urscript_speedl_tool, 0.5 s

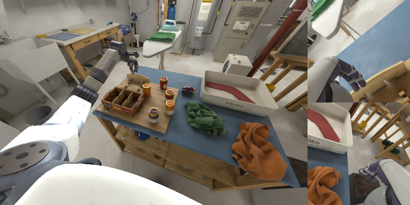R 518 299 160, 0 100 0, 76 0 65, 96, tips 15 -12 123, 21 106 124, 4 106 125, -13 107 122, -28 104 102. L -147 412 692, 0 100 -1, -35 -1 -94, 21, tips 15 -29 124, 24 -65 126, 7 -65 125, -10 -40 66, -21 -39 60. Camera 542, 0 74 68, 100 0 0

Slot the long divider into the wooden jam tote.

speedl(in_tool([0.000, 0.000, 0.000, 0.00, 0.00, 0.00]), a=5) # right
rq_move(0) # right
set_thumb([0.000, 0.000, 0.000]) # right
set_index([0.000, 0.000, 0.000]) # right
set_middle([0.000, 0.000, 0.000]) # right
set_ring([0.000, 0.000, 0.000]) # right
set_little([0.000, 0.000, 0.000]) # right
speedl(in_tool([0.000, -0.064, 0.040, 0.00, 0.00, 0.00]), a=5) # left
rq_move(199) # left
set_thumb([0.000, 0.000, 0.000]) # left
set_index([0.000, 0.000, 0.000]) # left
set_middle([0.000, 0.000, 0.000]) # left
set_ring([0.000, 0.000, 0.000]) # left
set_little([0.000, 0.000, 0.000]) # left
